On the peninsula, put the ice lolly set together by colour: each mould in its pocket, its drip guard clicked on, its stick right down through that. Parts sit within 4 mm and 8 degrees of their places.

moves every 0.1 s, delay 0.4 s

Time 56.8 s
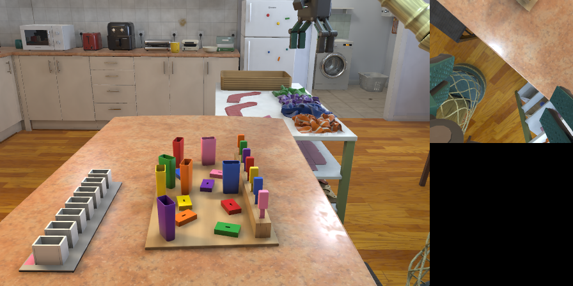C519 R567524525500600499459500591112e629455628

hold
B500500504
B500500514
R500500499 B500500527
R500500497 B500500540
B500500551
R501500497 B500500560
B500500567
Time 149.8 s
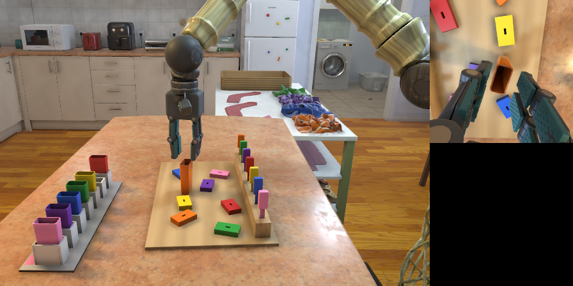C519 R481579467500600499402500521036e553453537

R500523500
R500519500
R502511500e495505499
Re499503502
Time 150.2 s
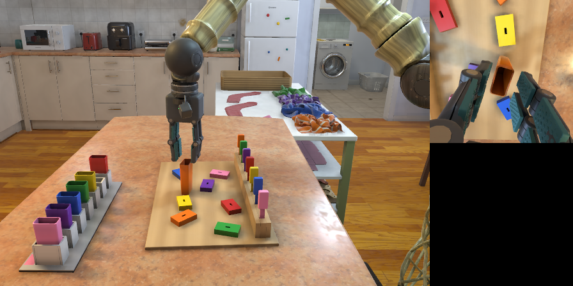C519 R481582467500600500402500521036e552454536

R501499499
R500499499500500501485
hold
hold
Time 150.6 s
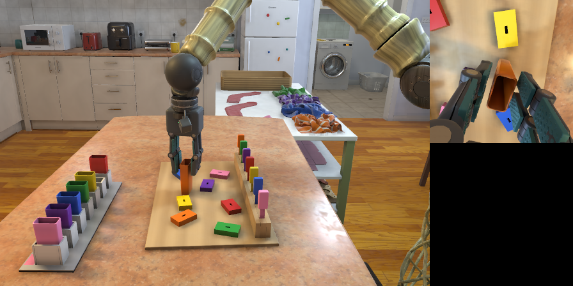C519 R481589467500600500402500521036e548456533

hold
hold
hold
R497487500500503500500
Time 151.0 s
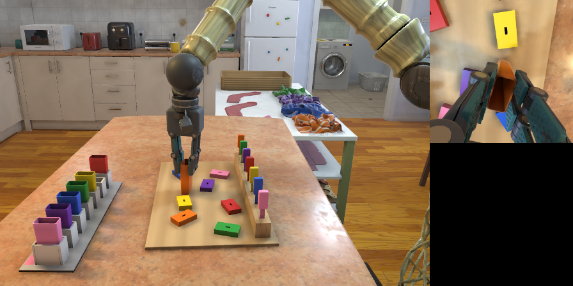C519 R481589467500600500402500521023e548456533

R492477500500506500500
R485479498500511500500
R477487498500515500500e494500489
R472493498500517500500e491502487
R472495499500518500500e490502484
R473494498500518500500e491502483
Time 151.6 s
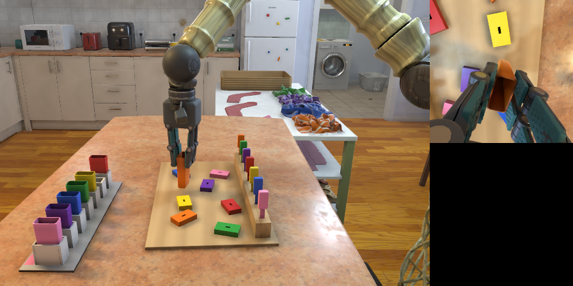C519 R479583467500600500404500527023e550454533

R474493498500518500500e491502483
R474493498500518501500e491502482
R473493499500518501500e491502482
R473494499500518500500e490504482
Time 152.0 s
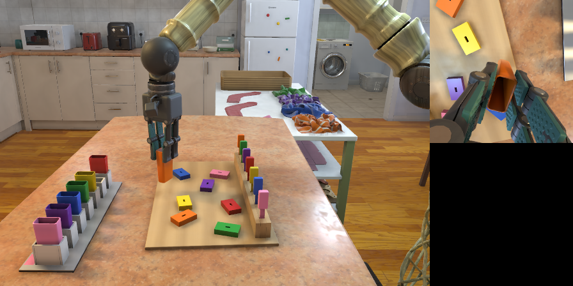C519 R466580466500600500414500552023e547454528

R473494498500518500500e490505482
R473494498500518501500e491505482
R473493498500518501500e491506482
R474493498501518501500e490507481
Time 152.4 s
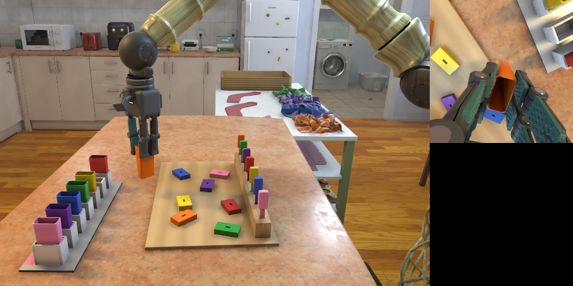C519 R454577465500600499432501573023e543456520

R474493498501517501500e490507481
R473494498500517500500
R474494499500518500500
R475495499500517501500
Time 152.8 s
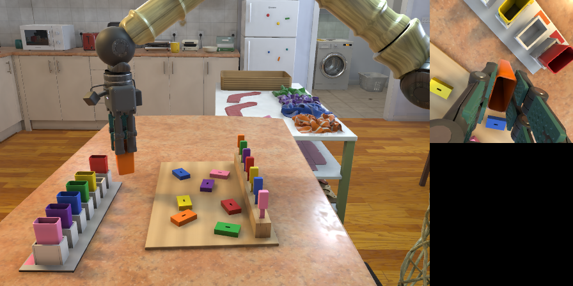C519 R442574464500600499455501589023e538458512

R478495499500515501500
R481496499500512501500
R485500499500510501500
R491508499500507500500
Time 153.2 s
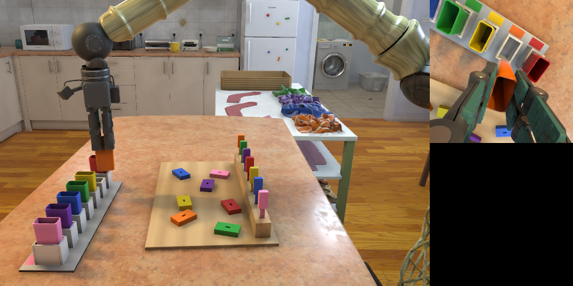C519 R430572464501600500481500598023e533463503

R496512499500504500500
R499509500
hold
hold
